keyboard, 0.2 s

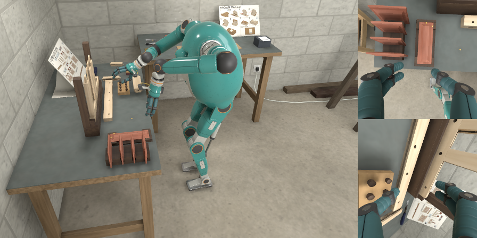R -380 816 1630, -80 59 -11, -48 -74 -47, 73, tips 0 -46 146, 12 45 147, -12 45 147. L -140 749 1158, -29 96 -7, -19 1 98, 56, tips 0 37 146, 12 -36 147, -12 -36 146. Base. Camera 1703, 1 57 82, 100 -1 0

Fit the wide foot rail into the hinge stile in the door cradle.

R> d7 f4 w13 i9 q7 l3 L> x1
